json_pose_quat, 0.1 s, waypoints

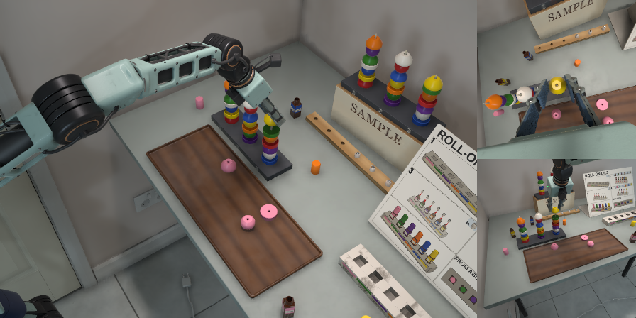R 830 -33 193, 49 -3 -87, -6 -100 0, 41. Camera 197 -749 1091, 39 53 -75, 80 -60 -1
{"arm": {"position": [0.830, -0.033, 0.193], "rotation": [0.010, 0.966, -0.030, 0.256], "gripper": 0.041}}

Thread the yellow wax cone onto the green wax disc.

{"arm": {"position": [0.830, -0.033, 0.166], "rotation": [0.012, 0.967, -0.034, 0.254], "gripper": 0.037}}
